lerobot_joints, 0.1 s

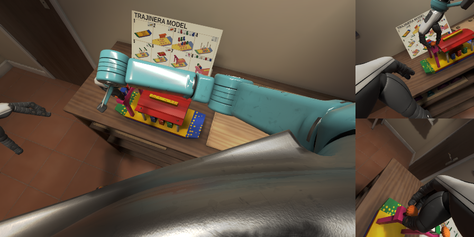R joints 52 -1 -66 84 20 -78 29, 471 91 212, 8 -14 -99, 79 61 -2, 24, tips 15 26 125, 21 64 126, 4 65 126. L joints 2 53 8 113 83 -77 -11, 375 326 263, -16 -25 -96, -84 54 0, 96, tips 15 12 123, 21 -106 124, 4 -106 125. Torso joints 463. Base. Head -17 63. Camera 87 -19 680, 43 -13 -89, -30 -96 0
{"right_j1.pos": 51.7, "right_j2.pos": -1.1, "right_j3.pos": -65.9, "right_j4.pos": 84.2, "right_j5.pos": 20.0, "right_j6.pos": -78.3, "right_j7.pos": 28.8, "right_grip.pos": 25, "right_thumb_x.pos": 14.7, "right_thumb_y.pos": 25.8, "right_thumb_z.pos": 124.6, "right_index_x.pos": 21.4, "right_index_y.pos": 63.5, "right_index_z.pos": 125.8, "right_middle_x.pos": 3.9, "right_middle_y.pos": 65.1, "right_middle_z.pos": 125.6, "left_j1.pos": 1.6, "left_j2.pos": 53.5, "left_j3.pos": 8.4, "left_j4.pos": 112.6, "left_j5.pos": 82.9, "left_j6.pos": -77.4, "left_j7.pos": -11.5, "left_grip.pos": 100, "left_thumb_x.pos": 15.2, "left_thumb_y.pos": 12.0, "left_thumb_z.pos": 123.1, "left_index_x.pos": 21.2, "left_index_y.pos": -105.7, "left_index_z.pos": 124.2, "left_middle_x.pos": 4.1, "left_middle_y.pos": -106.2, "left_middle_z.pos": 125.3, "t1.pos": 463.1, "forward.pos": 0.0, "left.pos": 0.0, "turn_left.pos": 0.0, "pan.pos": -17.2, "tilt.pos": 63.0}

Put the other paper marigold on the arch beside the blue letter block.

{"right_j1.pos": 51.7, "right_j2.pos": -1.1, "right_j3.pos": -65.9, "right_j4.pos": 84.2, "right_j5.pos": 20.0, "right_j6.pos": -78.2, "right_j7.pos": 28.7, "right_grip.pos": 36, "right_thumb_x.pos": 14.7, "right_thumb_y.pos": 18.8, "right_thumb_z.pos": 124.6, "right_index_x.pos": 21.4, "right_index_y.pos": 73.5, "right_index_z.pos": 125.8, "right_middle_x.pos": 3.9, "right_middle_y.pos": 73.1, "right_middle_z.pos": 125.6, "left_j1.pos": 1.6, "left_j2.pos": 53.5, "left_j3.pos": 8.4, "left_j4.pos": 112.6, "left_j5.pos": 82.9, "left_j6.pos": -77.4, "left_j7.pos": -11.5, "left_grip.pos": 100, "left_thumb_x.pos": 15.2, "left_thumb_y.pos": 12.0, "left_thumb_z.pos": 123.1, "left_index_x.pos": 21.2, "left_index_y.pos": -105.7, "left_index_z.pos": 124.2, "left_middle_x.pos": 4.1, "left_middle_y.pos": -106.2, "left_middle_z.pos": 125.3, "t1.pos": 463.1, "forward.pos": 0.0, "left.pos": 0.0, "turn_left.pos": 0.0, "pan.pos": -17.1, "tilt.pos": 62.8}
